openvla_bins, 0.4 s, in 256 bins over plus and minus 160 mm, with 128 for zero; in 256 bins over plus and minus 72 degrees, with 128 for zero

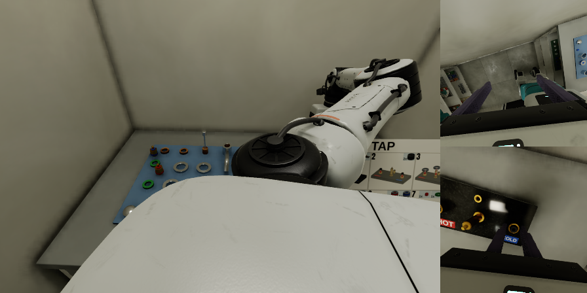R 389 4 743, 0 87 50, 100 0 0, 38. L -278 151 -184, 0 80 60, 18 -59 79, 128. Base. Head -79 37. Camera 1389, 0 -80 -60

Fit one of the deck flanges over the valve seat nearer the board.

117 87 104 132 125 127 151 128 128 128 128 128 128 255 128 128 128 128 128
